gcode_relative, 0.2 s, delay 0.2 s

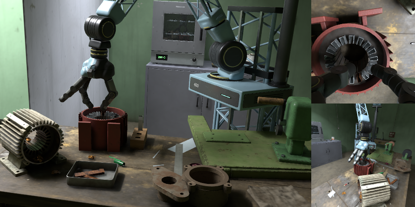R 675 12 150, 3 -4 -100, 77 -63 5, 26, tips 0 -25 175, 30 123 159, 0 24 178, -30 124 157. Camera 1069 1129 505, -48 -83 -28, -87 49 5

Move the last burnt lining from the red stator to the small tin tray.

G91 G1 X-5.6 Y-3.7 Z-0.6 A-4.1 B-2.5 C-12.8 S26.2
